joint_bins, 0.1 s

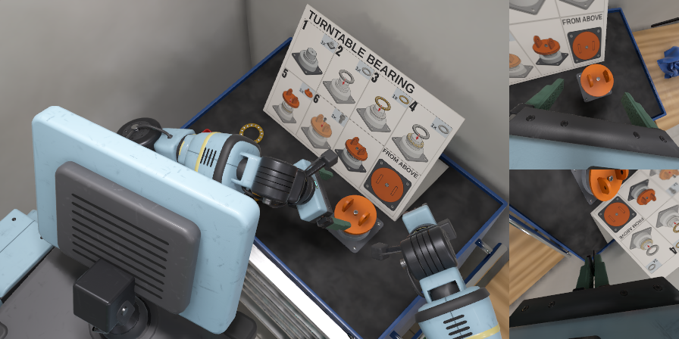R joints 102 70 -79 121 -106 75 -91, 478 -316 196, 57 10 -82, 46 78 41, 5. L joints 84 4 -71 98 -128 83 43, 460 -128 143, 43 -41 -81, -68 -73 1, 106. Torso joints 510. Base. Camera -36 -322 1332, 35 28 -89, 53 -85 -6

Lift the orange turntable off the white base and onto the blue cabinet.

128 128 128 128 128 128 128 1 127 124 126 121 126 124 127 246 128 128 128 128
